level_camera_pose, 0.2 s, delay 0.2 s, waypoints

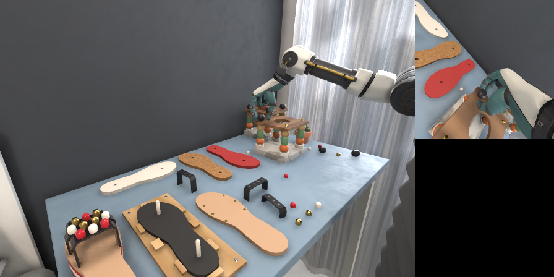R 194 197 792, 1 100 0, -83 1 56, 29, tips 15 25 125, 24 69 126, 7 68 125, -10 40 65, -22 40 58. Base. Camera 346, -1 33 94, 100 4 0
R549549448501600500417501556029t500500500i500500500m500500500r500500500l500500500 B500500500

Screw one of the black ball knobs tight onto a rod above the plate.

R548549448500600500403500475030i500501500m500501500r500500501l501499502
